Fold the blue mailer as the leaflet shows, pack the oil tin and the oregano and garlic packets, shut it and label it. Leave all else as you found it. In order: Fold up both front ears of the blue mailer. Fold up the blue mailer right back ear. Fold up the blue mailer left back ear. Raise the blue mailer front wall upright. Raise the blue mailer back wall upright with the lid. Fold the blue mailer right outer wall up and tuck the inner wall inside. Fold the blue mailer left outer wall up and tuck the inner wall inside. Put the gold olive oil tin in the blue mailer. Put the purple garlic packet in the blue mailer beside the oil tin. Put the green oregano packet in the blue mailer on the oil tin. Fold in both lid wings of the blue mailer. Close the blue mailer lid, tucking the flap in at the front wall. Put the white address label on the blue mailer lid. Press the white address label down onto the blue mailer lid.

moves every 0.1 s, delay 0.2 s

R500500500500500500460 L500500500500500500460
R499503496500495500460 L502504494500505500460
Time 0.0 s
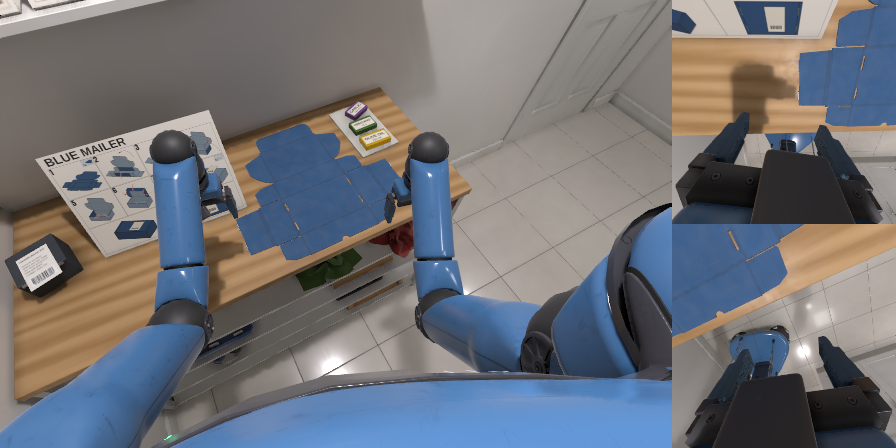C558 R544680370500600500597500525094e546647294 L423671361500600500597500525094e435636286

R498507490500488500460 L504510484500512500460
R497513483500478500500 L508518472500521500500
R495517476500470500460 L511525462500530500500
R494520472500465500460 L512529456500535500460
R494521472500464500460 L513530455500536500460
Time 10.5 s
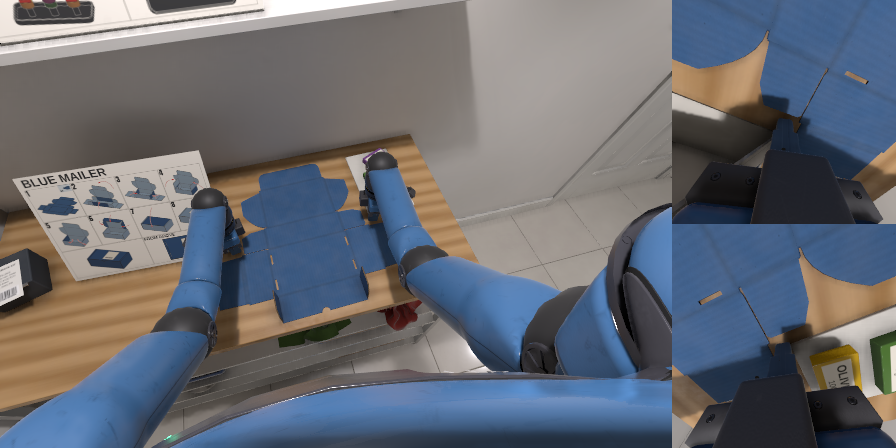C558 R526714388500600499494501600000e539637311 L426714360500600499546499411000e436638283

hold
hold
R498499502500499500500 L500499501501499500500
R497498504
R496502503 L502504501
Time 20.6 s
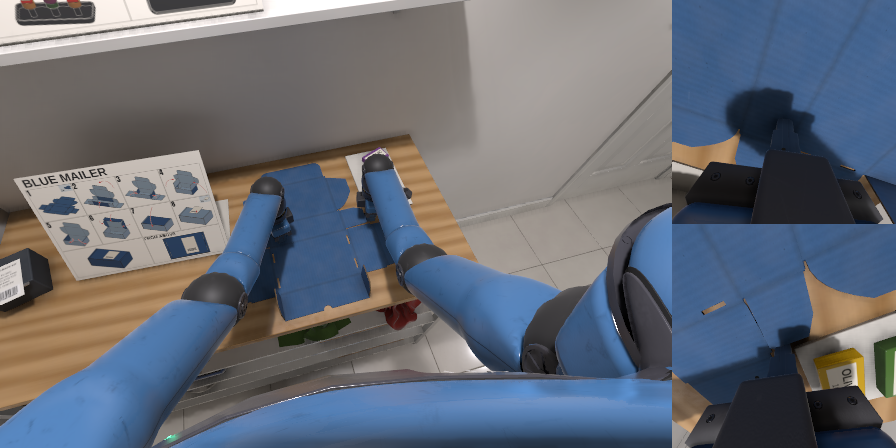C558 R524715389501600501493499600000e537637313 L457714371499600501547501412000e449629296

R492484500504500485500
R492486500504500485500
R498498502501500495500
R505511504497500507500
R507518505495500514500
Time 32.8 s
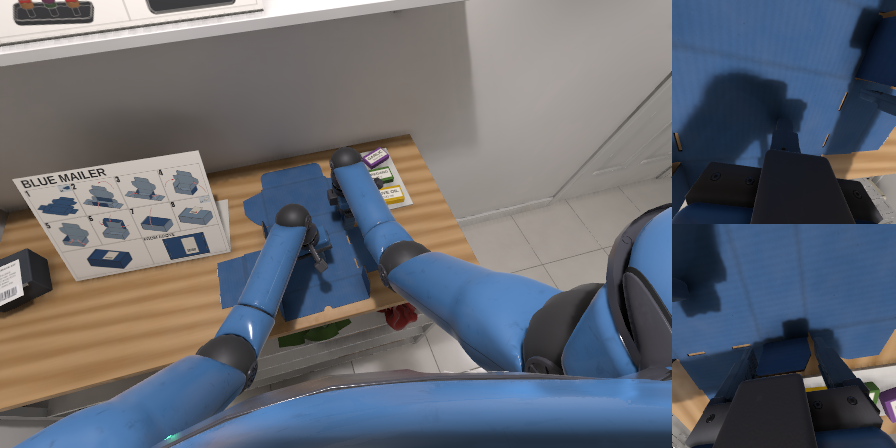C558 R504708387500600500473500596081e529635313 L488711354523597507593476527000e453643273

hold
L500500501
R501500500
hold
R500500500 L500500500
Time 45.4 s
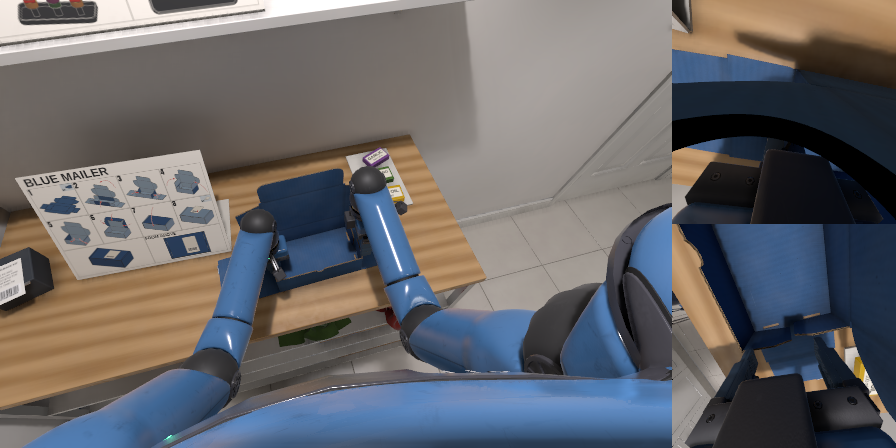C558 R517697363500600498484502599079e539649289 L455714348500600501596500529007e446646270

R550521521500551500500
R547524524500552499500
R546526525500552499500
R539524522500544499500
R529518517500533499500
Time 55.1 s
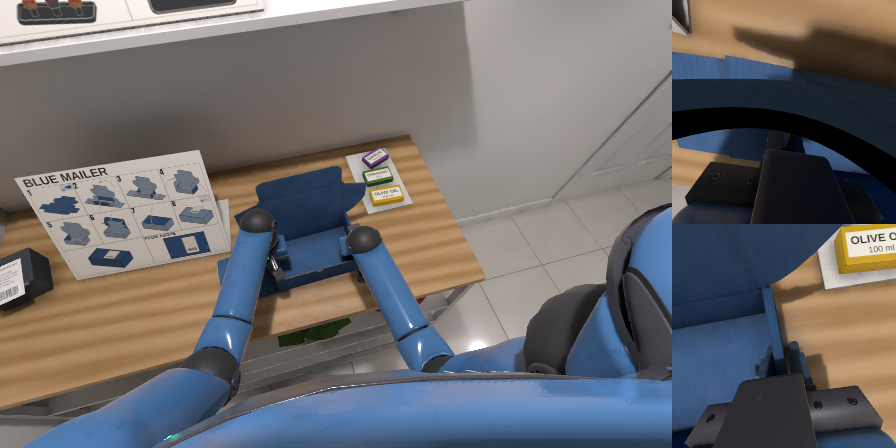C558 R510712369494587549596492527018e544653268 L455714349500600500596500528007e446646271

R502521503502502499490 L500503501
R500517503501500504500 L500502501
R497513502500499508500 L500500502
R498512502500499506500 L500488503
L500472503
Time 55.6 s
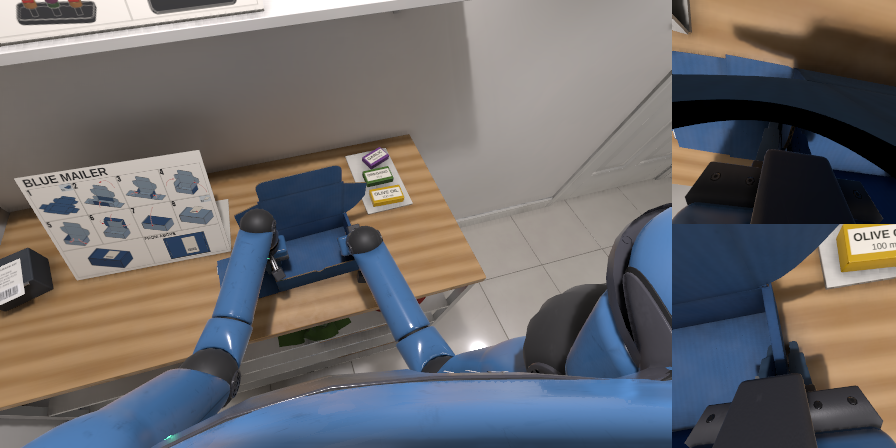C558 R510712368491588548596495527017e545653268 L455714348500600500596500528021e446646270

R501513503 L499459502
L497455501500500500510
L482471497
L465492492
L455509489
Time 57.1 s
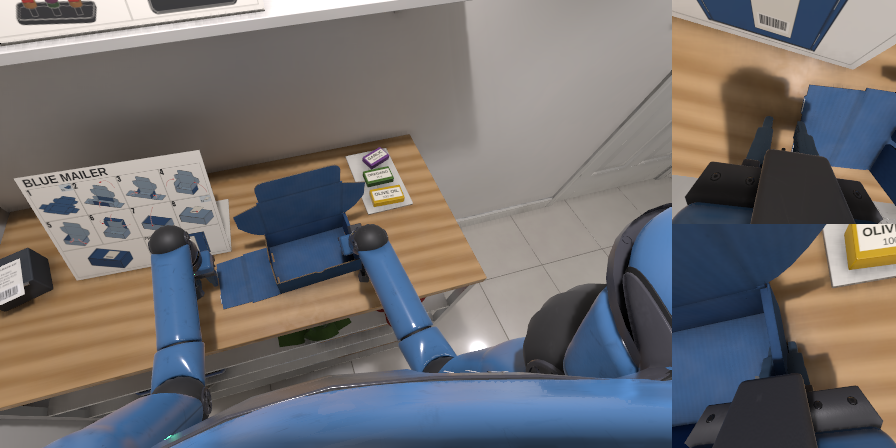C558 R509712368486588546596500529013e545653267 L411711335501600500596499528032e435649259

hold
hold
hold
L500502503
L500503504
L500502504
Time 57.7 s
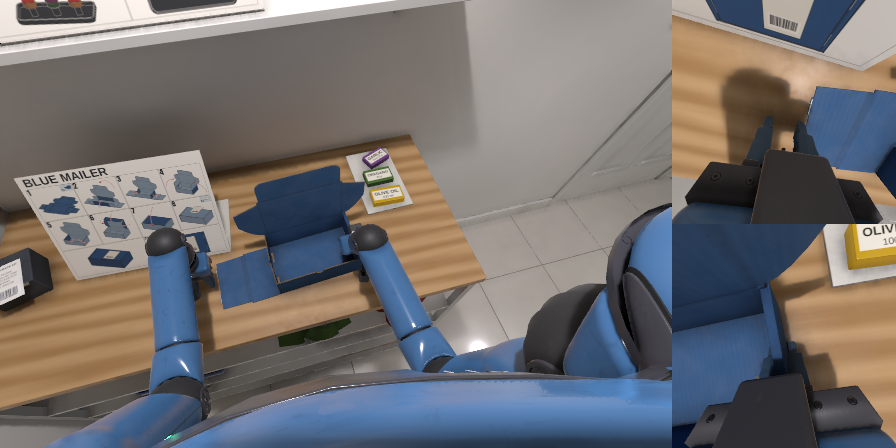C558 R509712368486588546596500529013e545653267 L409711334500600500596500528032e435649259

hold
hold
L501507498499498500500
L502513495499496500500
L503511497
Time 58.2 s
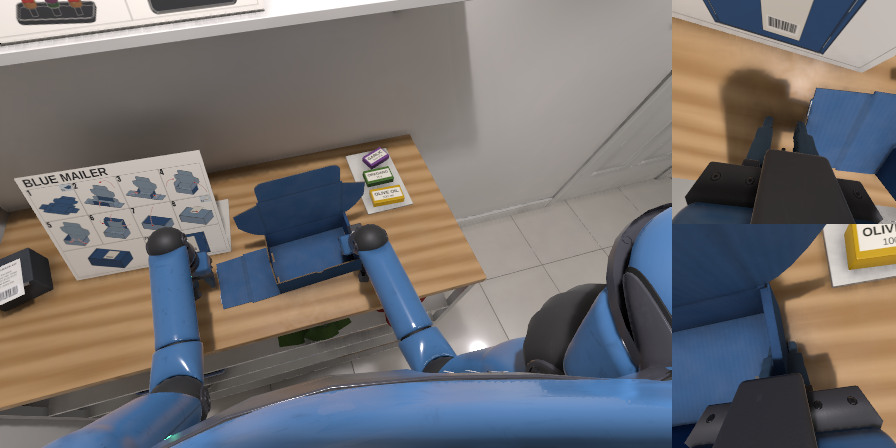C558 R509712368486588546596500529013e545653267 L409712335500600500596500528032e434649260

L503506501
L505503504
L508502505
L507497504
L504491503
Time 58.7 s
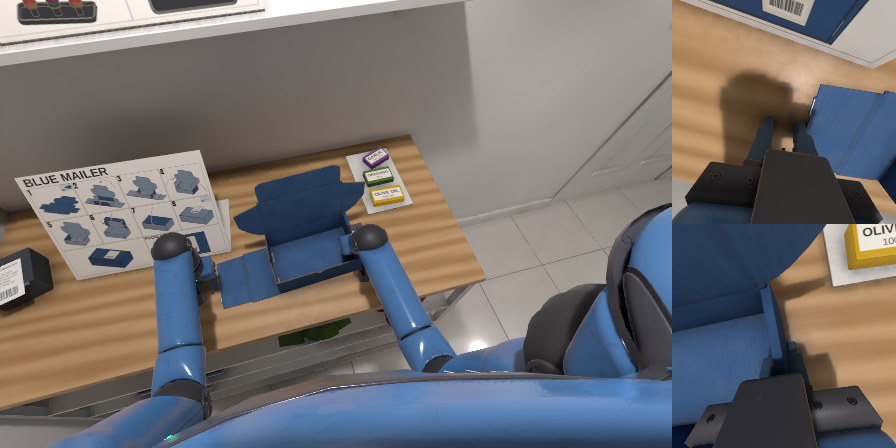C558 R509712368486588546596500529013e545653267 L411715333500600500595500531031e435650258

L505484504
L508480505
L511481506
L511486506
L500500502
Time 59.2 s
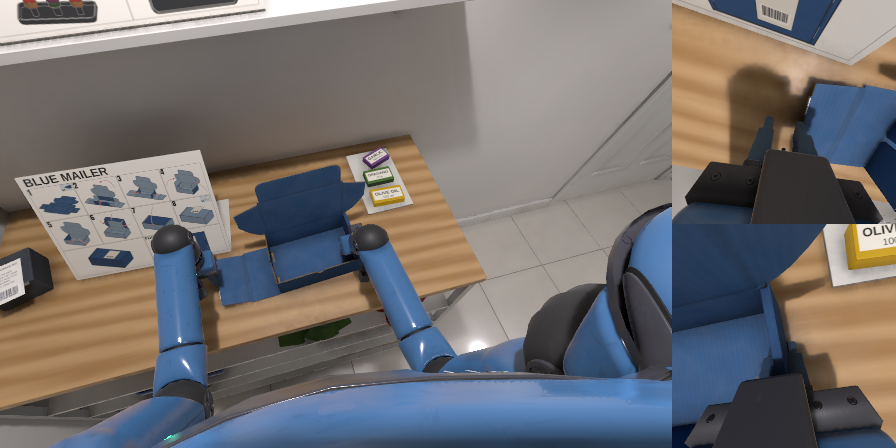C558 R509712368486588546596500529013e545653267 L414707334499600500595501531030e436650258

L488515498
L487525498
L491527499
L496518501
L499507502
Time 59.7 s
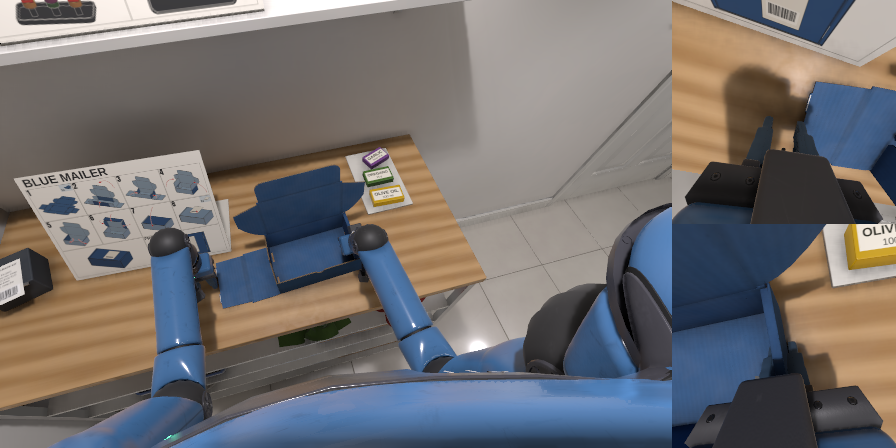C558 R509712368486588546596500529013e545653267 L411712333500600500595500531032e435650258

hold
hold
L498495500
L496491499
L498499500500499500500
L501509502
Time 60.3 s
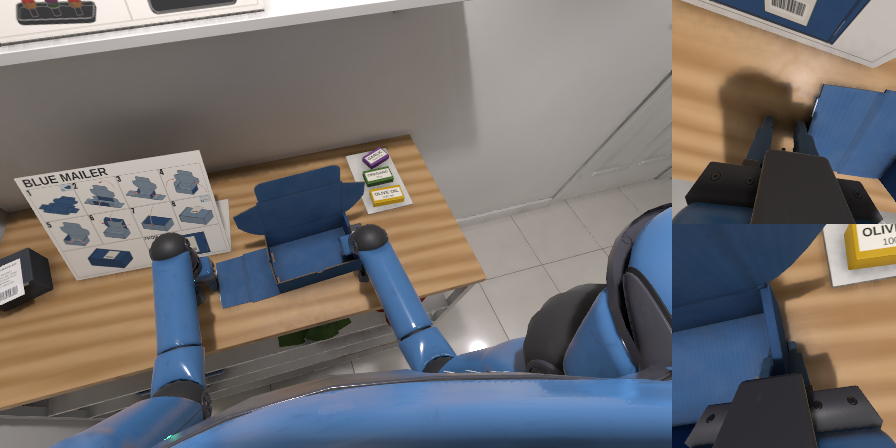C558 R509712368486588546596500529013e545653267 L410714332500600500595500531032e435650258

L503510503
L504505504
L506502505
L508502505
L506497505
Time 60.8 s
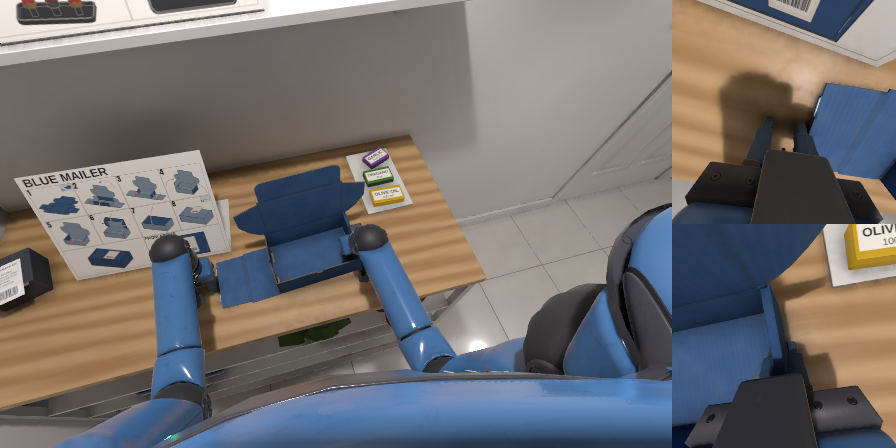C558 R509712368486588546596500529013e545653267 L410715332500600500595500532031e435650257

L503490504
L504484504
L507480504
L510481505
L510486505
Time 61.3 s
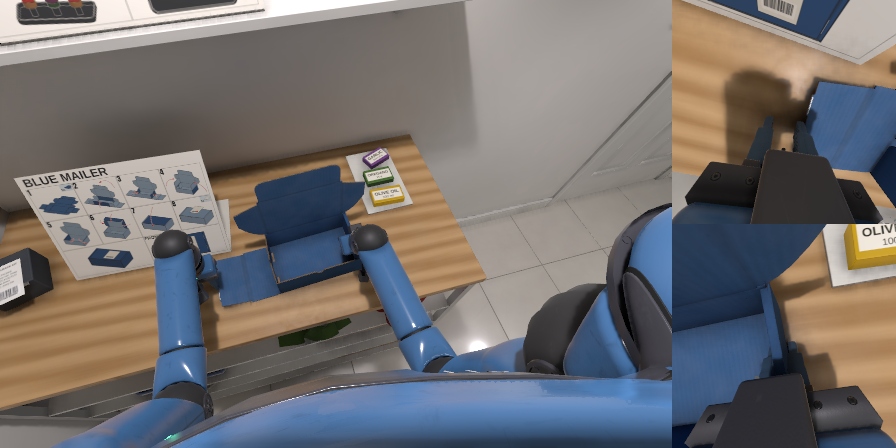C558 R509712368486588546596500529013e545653267 L413711333500600500595500532031e436650257

L498500502
L487515498
L486525498
L491527499
L496518501
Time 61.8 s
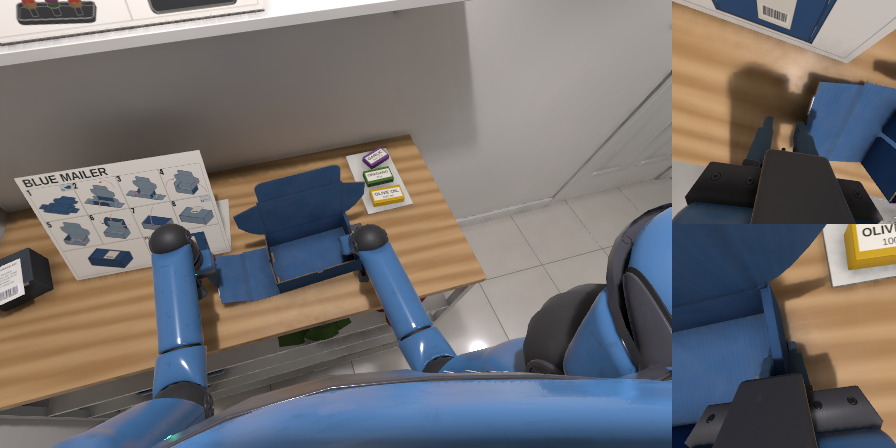C558 R509712368486588546596500529013e545653267 L413707333500600500595500532032e436650257

hold
L500501502
hold
hold
hold
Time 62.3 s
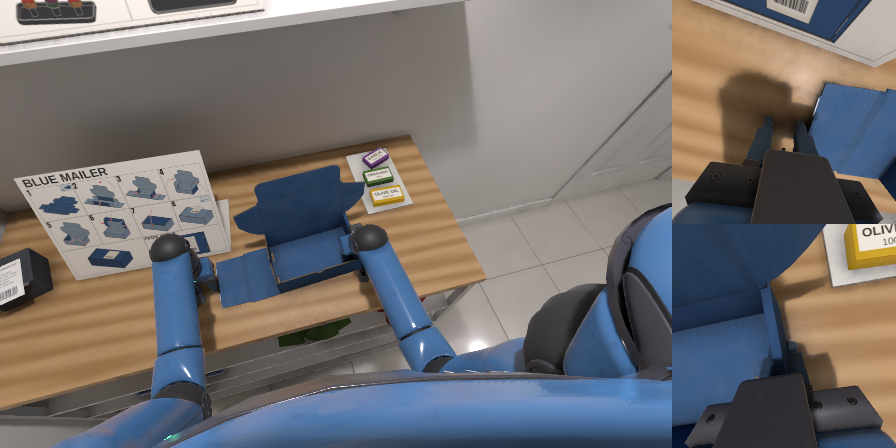C558 R509712368486588546596500529013e545653267 L410715332500600500595500532032e435650257

L504502504
L509502506500501499500
L508497506501501495500
L506492505503500489500
L508489505505500483500
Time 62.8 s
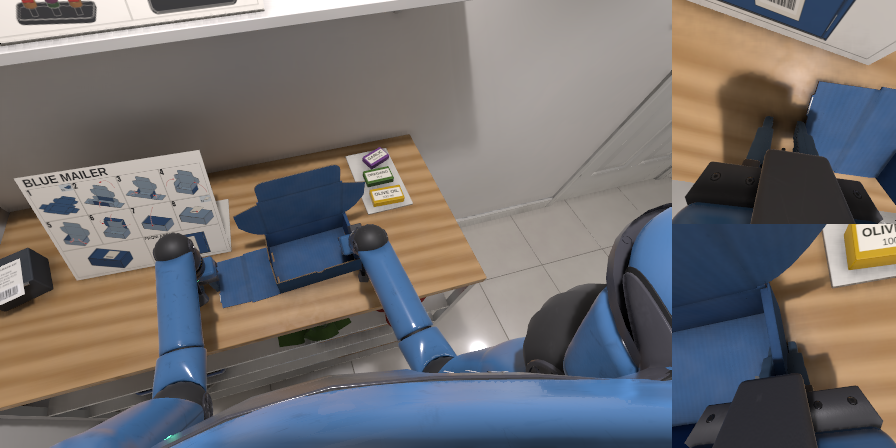C558 R509712368486588546596500529013e545653267 L413715333501600500595499531030e436650257

R501513503 L512487506507500480500
L518487508507500480500
L524490511505500482500
L532494516
L535499520500499500500
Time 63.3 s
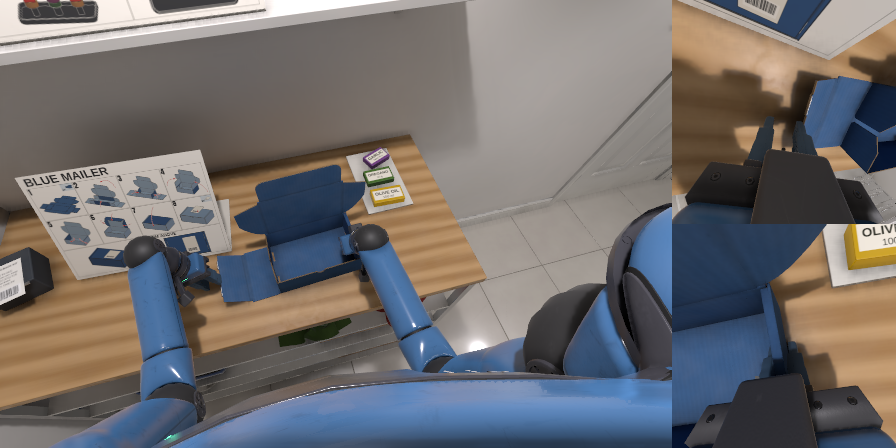C558 R509712368486588546596500529013e546653268 L418707335532594511590466529031e433650257

R501513503502501501500 L531509521498500506500
L526519519497500509500
L519524514496500512500
L513519510496500512500
L510512508498499508500
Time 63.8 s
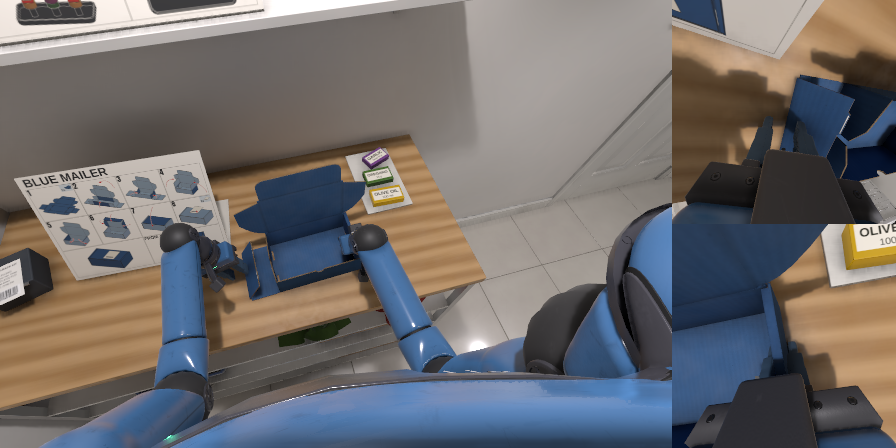C558 R509712368487588546596500528013e545653267 L433711343527596508591472530032e435649261

L510504507500499502500
L508498505501500496500
L504492504503500490500
L502485503506500484500
R500513502 L503481504508500480500
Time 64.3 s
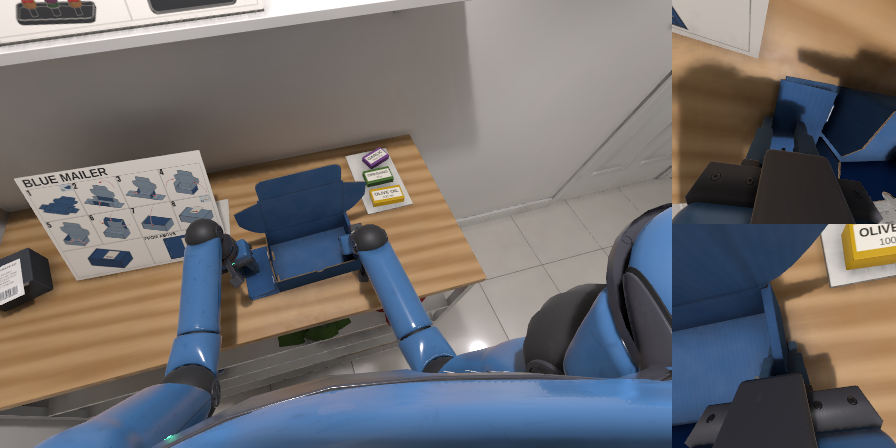C558 R509712368487588546596500528013e545653267 L438713345522597507592477530033e438648264

L505480504509500480500
L508479505508499482500
L514479507505499487500
L520482509504500493500
L525487511503500500500
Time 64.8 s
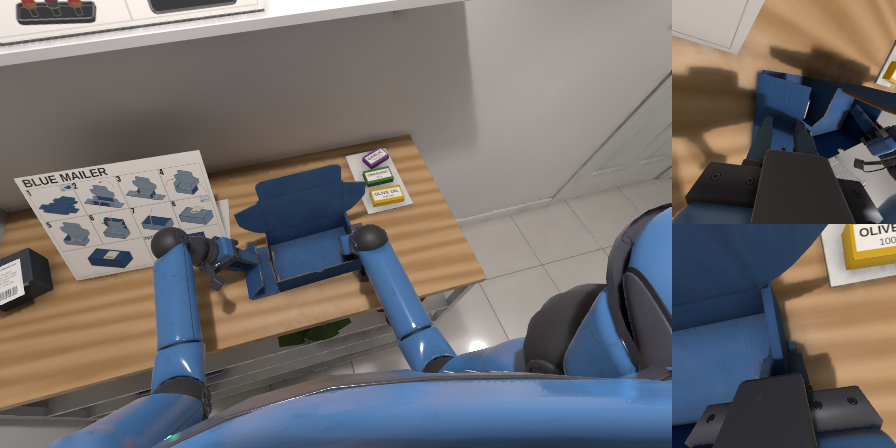C558 R509712368487588546596500528013e545653267 L442701347552583521579444525032e435649259

L527492512502499505500
L524500510501497512500
L518509507501496520500
L509516505504495527500
L503519504507494531500
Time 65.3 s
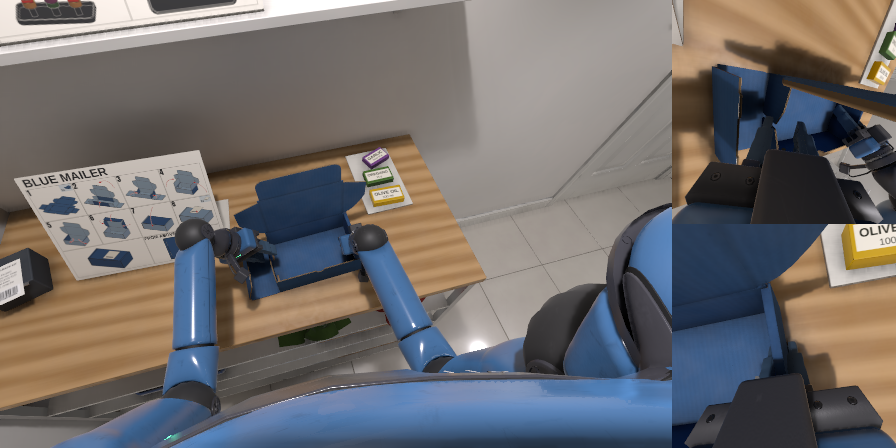C558 R509712368487588546596500528013e545653267 L454697351543587526584451525032e439650258

L500521503508494532500
L498521502509494529468
L494518501510496520500
L491514500510499510500
L492510500506500504500
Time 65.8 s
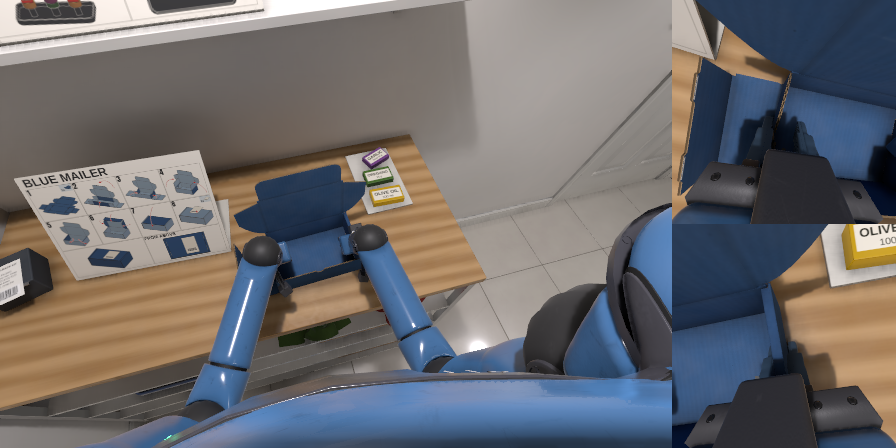C558 R509712368487588546596500528013e545653267 L456707351490591541595497531032e445651251

L494509500
L497509502
L498513502
R498511504502498501500 L498518502
R496509506502496501500 L497523501
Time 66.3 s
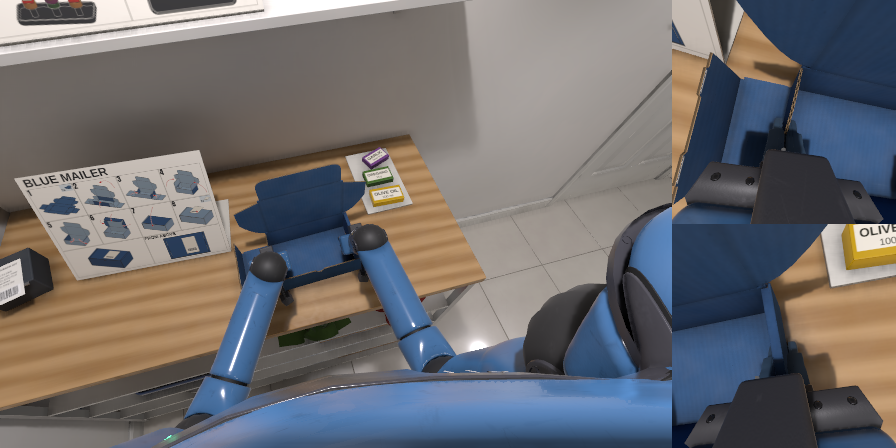C558 R509712368487588546596500528013e545653268 L453709351484586548595500532007e444652247

L497521501
hold
hold
hold
R497510506 L498508501498500500519
R497512506 L500502502499500500500
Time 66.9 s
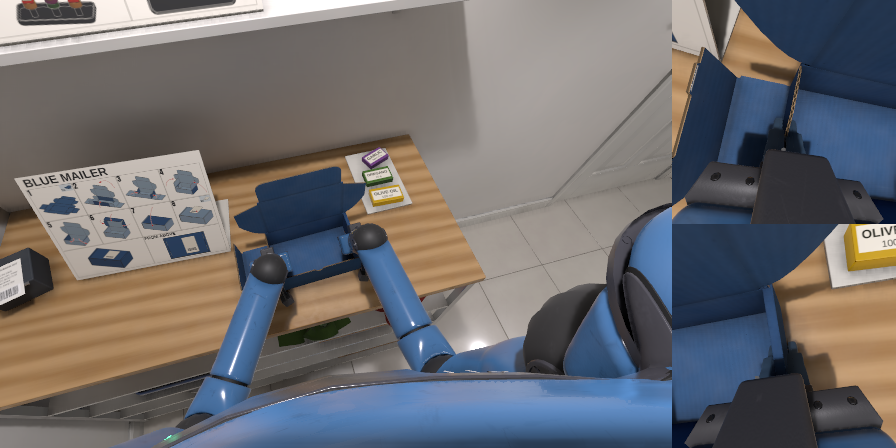C558 R508712369486588546596500530013e544653269 L453711352484586549595499531007e444652247

L500500503
L500497503498500500500
L500484501491501498500
L501469500484501495500
L502461499480501494500
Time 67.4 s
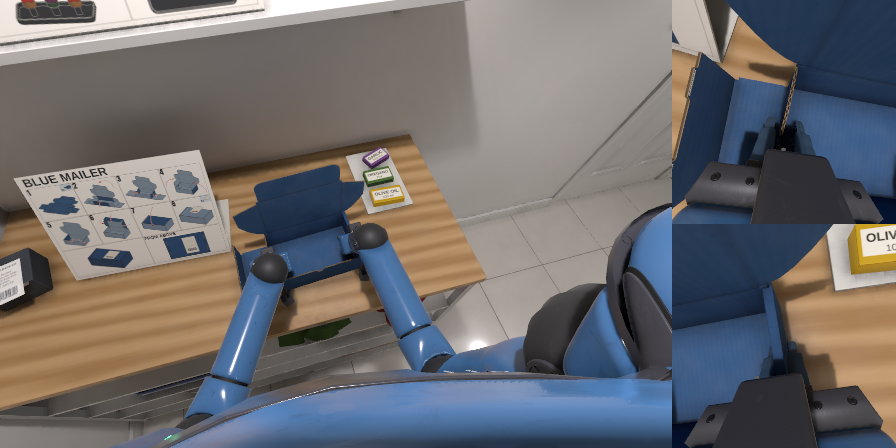C558 R508712369485587546595500531013e545653268 L454710351485587546595500531026e445652246

L500462497478501493506
L487473495479500493500
L472487493481500494500
L458497489485501494500
L450501487490501493500
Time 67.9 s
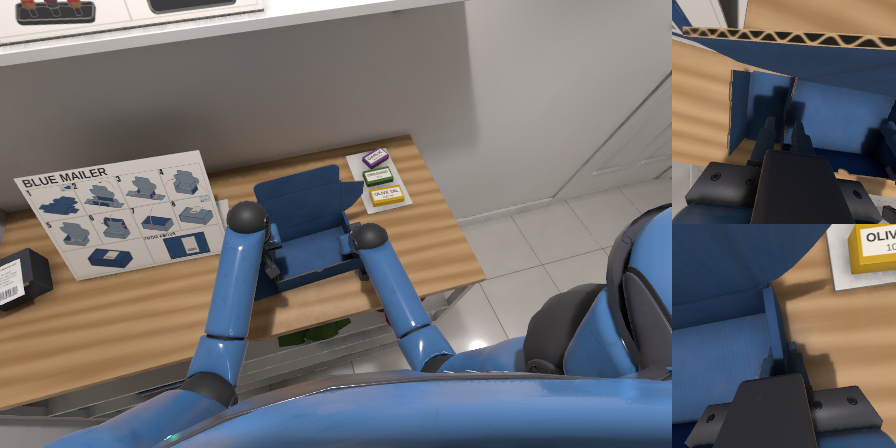C558 R508712368485587546595500531013e544652268 L450692348496599513595500530026e445649261

L449505487496500490500
L454509489501500488500
L471517495504500486500
L488524501505500485500
L499526504504500487500
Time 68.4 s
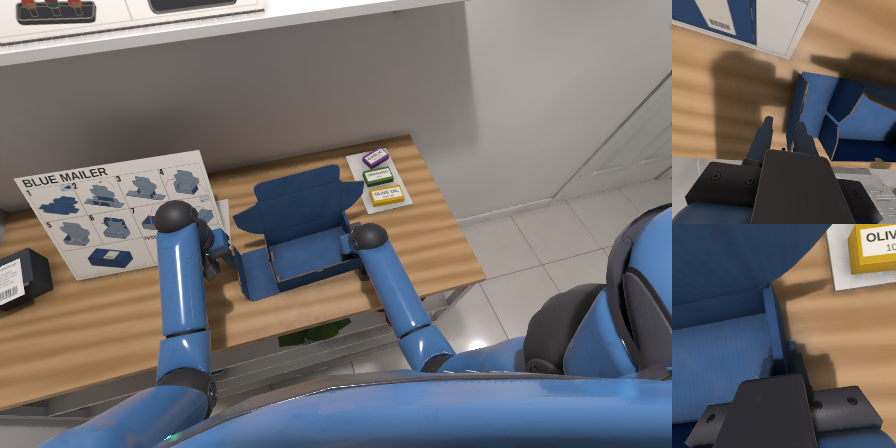C558 R508712369485587546595500531013e545653268 L426694340515599504595485529032e437649263

L503523505503499490500
L503513504
L501505503
L500502502500500500500
hold
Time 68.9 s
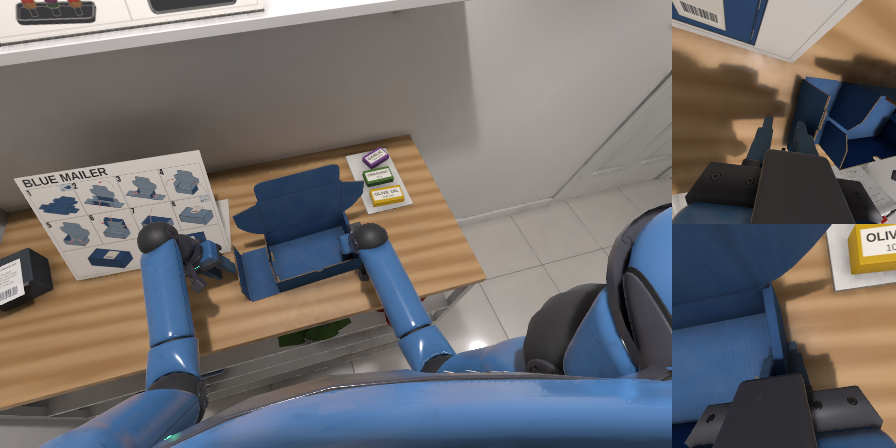C558 R508712369485587546595500531013e545653268 L425704341532594510590466528032e433649261

L501502503
L508505503501499498500
L515509504501498497500
L518515509499498502500
L519520515497499508500
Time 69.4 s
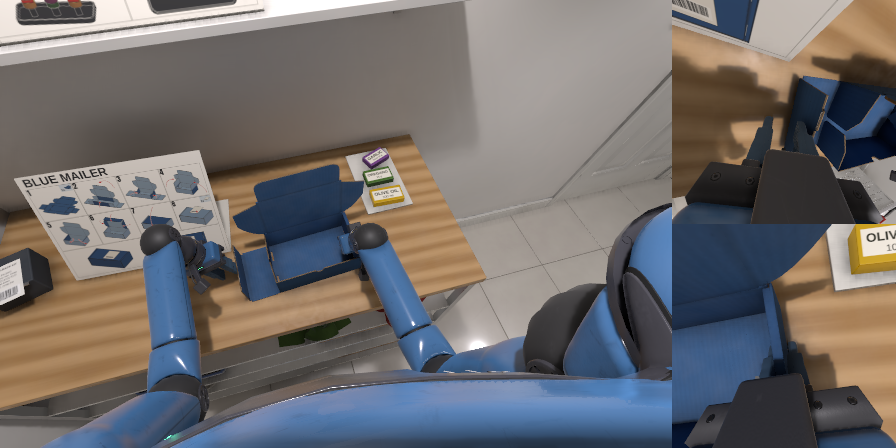C558 R508712369485587546595500531013e545653268 L428705341534593511589464528032e434649260

L516521514496500511500
L512518510496500511500
L511511507498500507500
L512503506
L508498505501500496500
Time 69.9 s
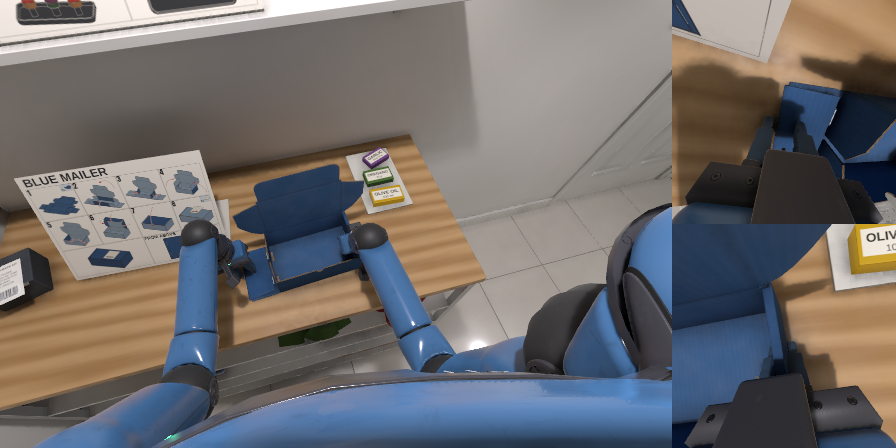C558 R508712369485587546595500531013e545653268 L436714346519598506593480531032e437648264

L506492504503500489500
L506485505506500483500
L508481505509500479500
L510479506509500479500
L514478506509500480500
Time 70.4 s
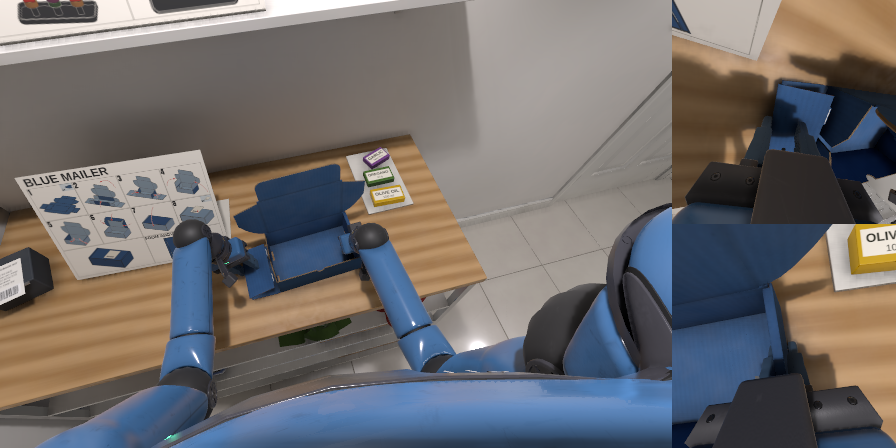C558 R509712369485587546595500531013e545653268 L439709347534593512589464530034e437649263

L518479508507500485500
L522481510504500492500
L529485512503500498500
L531490512503499504500
L525499510502498512500
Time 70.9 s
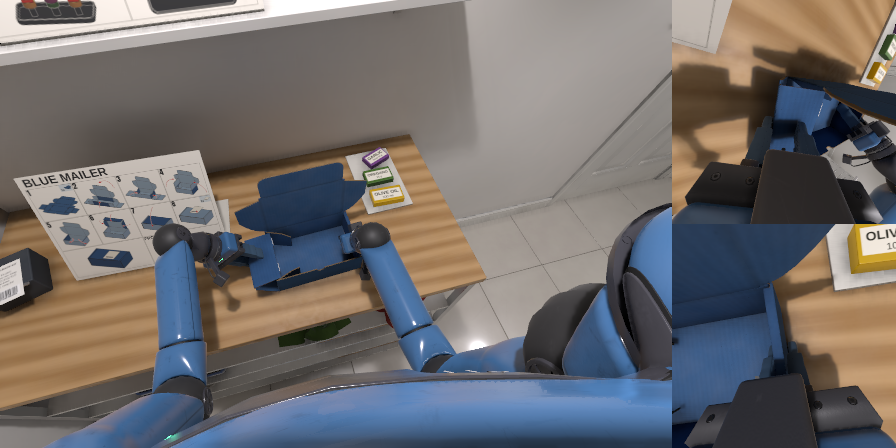C558 R509712369484587546595501531013e545653268 L447698349554581523577441524032e436649259

L518508508502497519500
L510515505504495526500
L505521503506494530500
L503526503508494531500
L501527504509495528490
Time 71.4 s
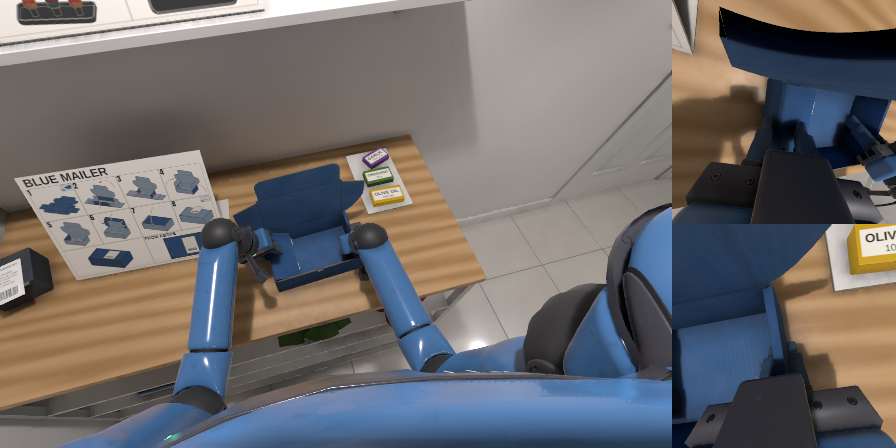C558 R508712369485587546595499531013e545653268 L456699352521593531591470527032e442651256

L498523502510497518467
L494518501509499508500
L494514500505499503500
L494510500
L498511501500500499500
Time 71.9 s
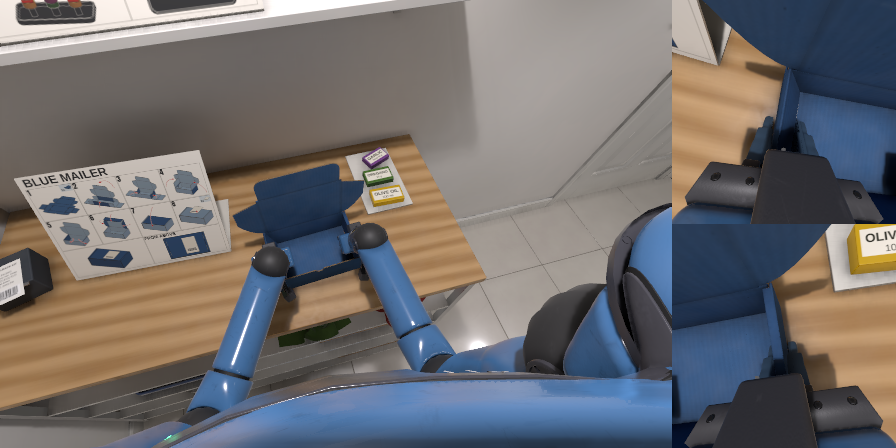C558 R508712369485587546595500531013e545653268 L455709352484587547595500531026e445652248

L500514502
R499511503 L500519501
R499509503 L500524501
L501524501
hold
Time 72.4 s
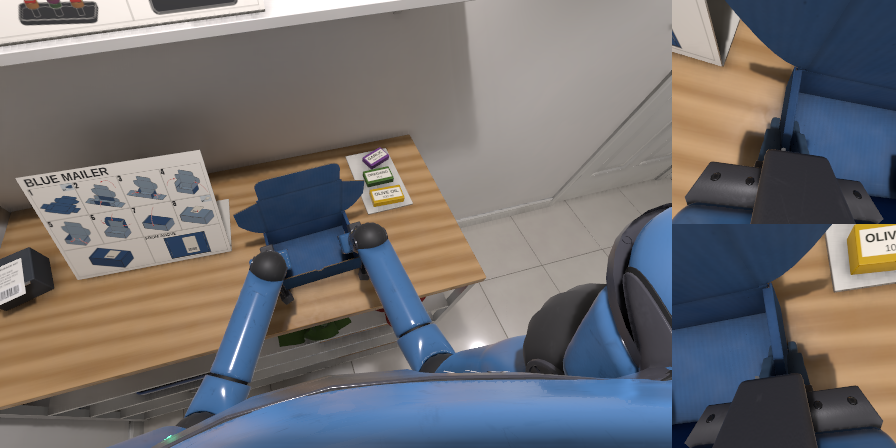C558 R508712370485587546595500531013e544653269 L453710353485586549595499531014e444652248

hold
L497519500497498505500
L494519499495497509510
L493519499496496509505
L495519500
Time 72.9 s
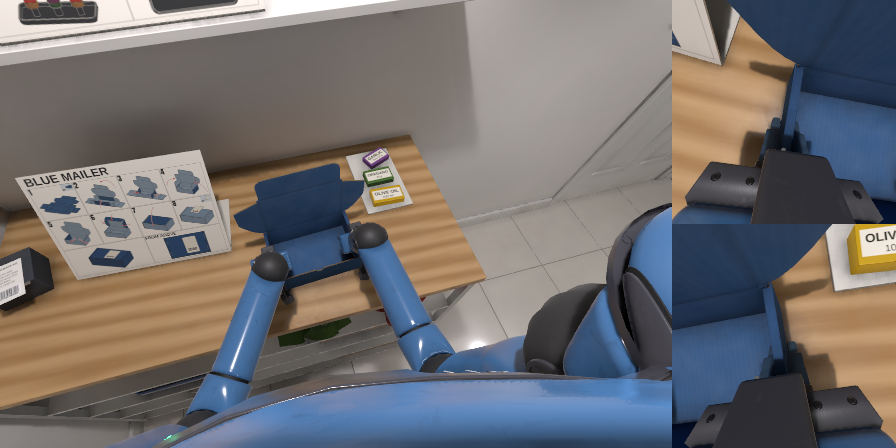C558 R508712370485587546595500531013e545653269 L453711352482586548595502531013e445652248

hold
hold
hold
hold
L496518502
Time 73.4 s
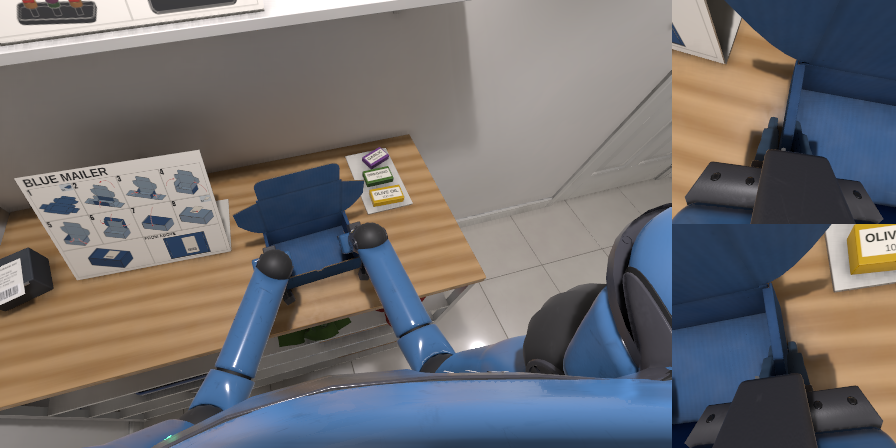C558 R508712369485587546595500531013e545653269 L453712352479587544594507532019e445652250

R499509503501499501511 L496521501
R499508505 L496522501
R499507506 L496520501500498503505
L498513502502498500500
L499507504504499498500
L499506504
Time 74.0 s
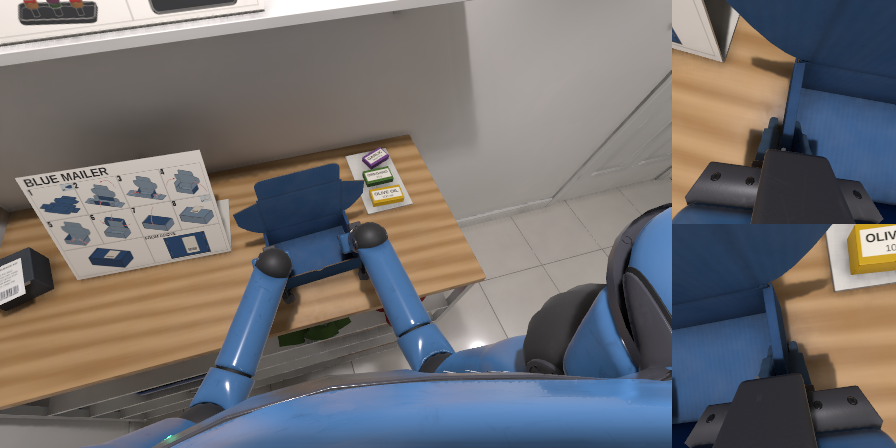C558 R508712370485587546595500531023e544652270 L453712352480588543595506531018e445652251

R500508506 L498506503503499501500
hold
hold
hold
hold
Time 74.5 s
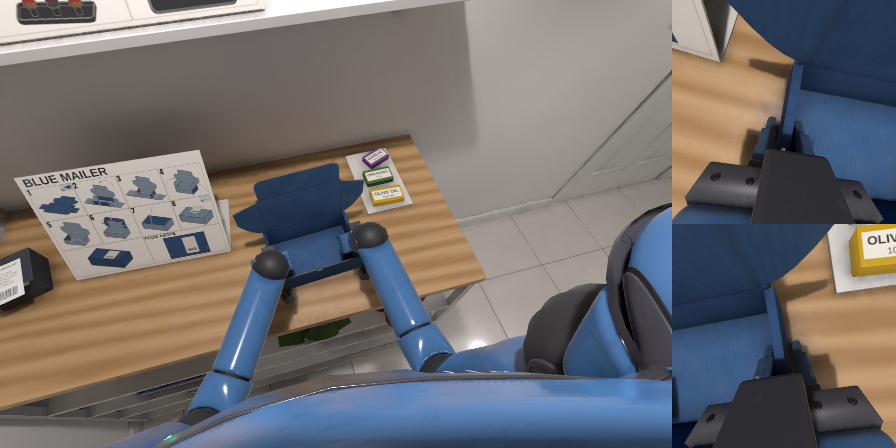C558 R508712369484587546595500532024e545653269 L454712352483587546595502532024e445652248

R502496502501500500506 L499496499501500500506
R503482497 L501481495502500499500
R506463486 L505463485502500499500
R510452476501499500540 L507451473501500500516
R517453479500495500540 L496450467
R524463491499489499535 L480458469501498500500
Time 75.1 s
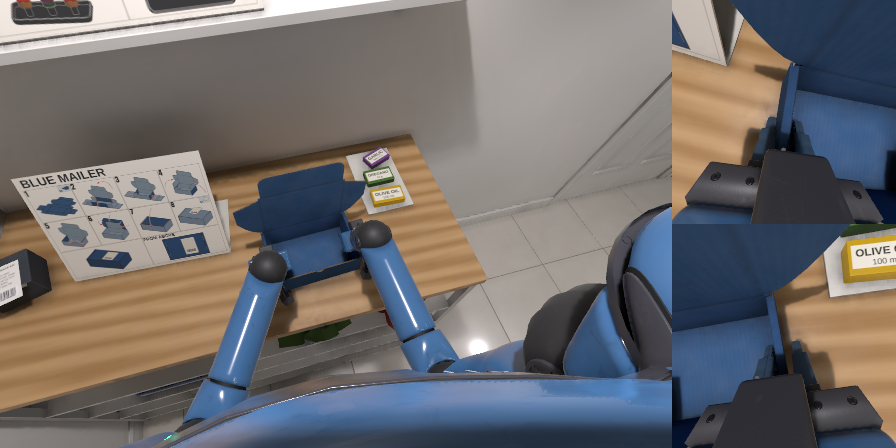C558 R509703364484587547595500532024e547652261 L455703346484587547595500532029e444652240

R532484514498480497500 L460475476501497500500
R538503535497472496500 L444491483500496500500
R541512543496469496500 L437498487500496501500
R542512543497469495500 L436498487500496501500
R543511540497469495500 L437496484501496501500
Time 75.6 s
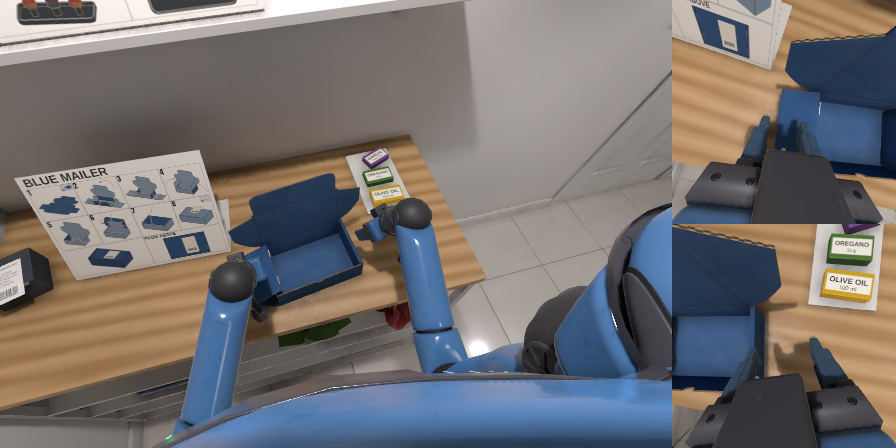C558 R524689368474588539581498558070e546653268 L440685334483586548594499535040e441652229

R543509537497469496500 L438495482501496501500
R541508535498471496500 L441496482501496501500
R537508533498473496500 L445497485501496501500
R531508529498477496500 L453498489
R523507522499483497500 L463499492500498501500
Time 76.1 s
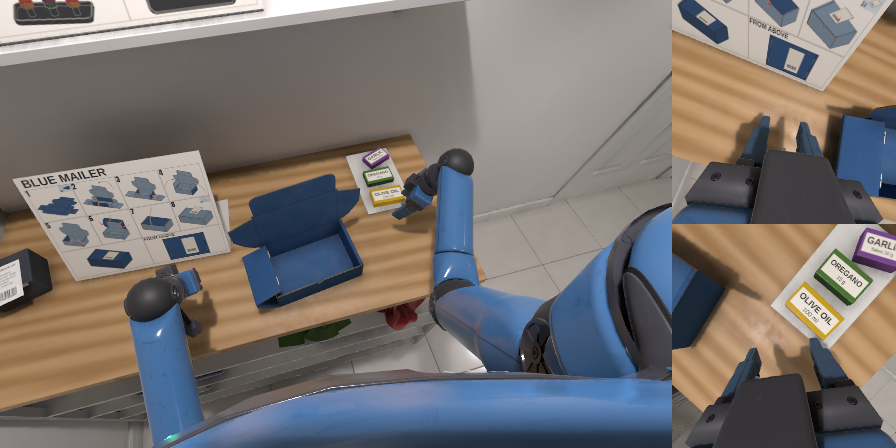C558 R546695389465592515536499593070e553643301 L407682325479585548591499541040e446652224

R514505512499490498500 L476499494
R506501504500496498500 L490499496
L498499498500499500500
R500500498500500500500
L500500499
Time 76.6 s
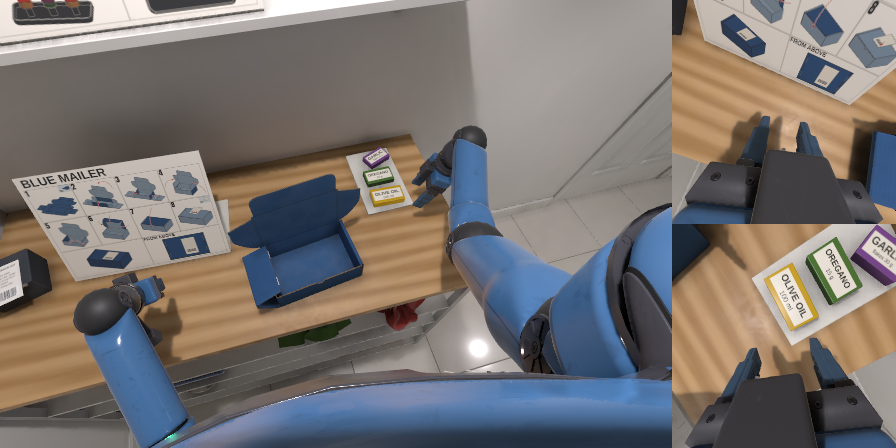C558 R558698398466594503509500600070e560631319 L391682320477585548590500543040e447652227

hold
hold
hold
hold
R500498497 L500499498
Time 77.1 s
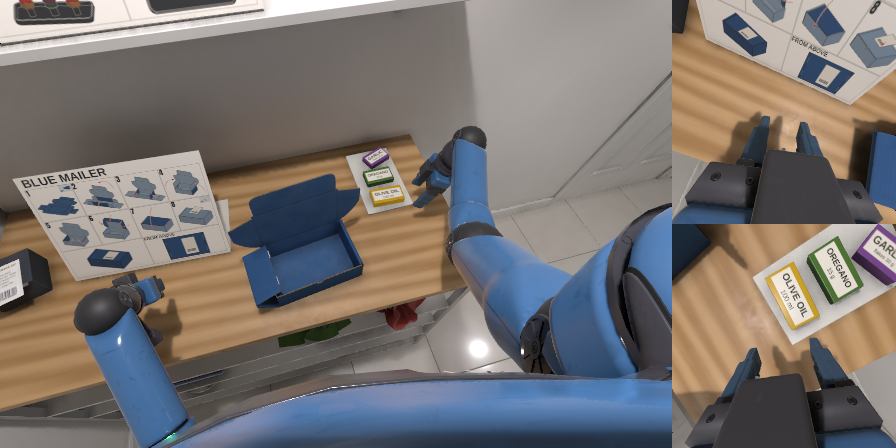C558 R558698398466594503509500600070e560631320 L391682320477585548590500544040e447652228

R500498496 L500499497
R500499498
hold
hold
B499499502
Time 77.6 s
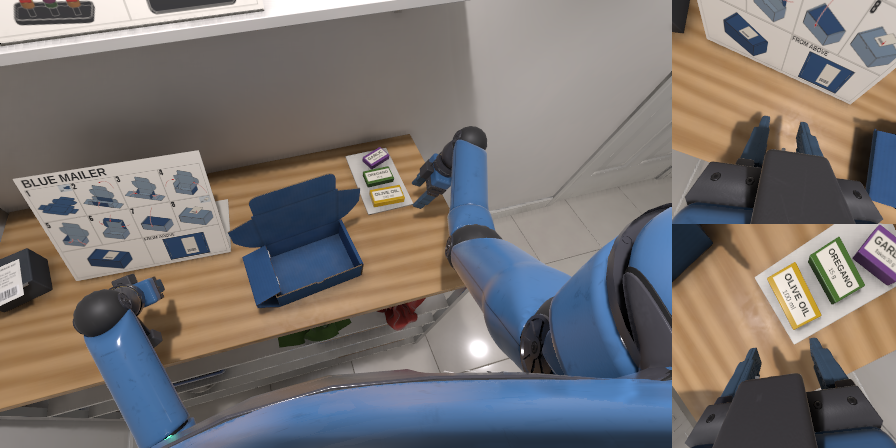C558 R558697398466594503509500600070e560631319 L391681320477585548590500544040e447652228

B497493509
B494484519
B490474531
B487467540
L504497499 B485462545
